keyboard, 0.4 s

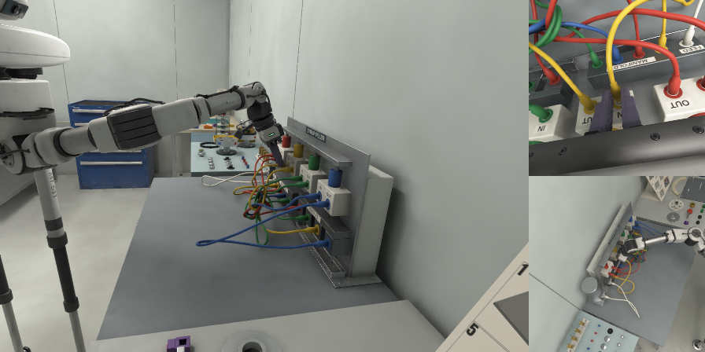R 62 260 930, 42 90 8, -22 1 98, 13. Base. Camera 1240, 2 32 95, 100 -5 0

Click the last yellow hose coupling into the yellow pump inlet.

> d9 r1 w2 l1 x13
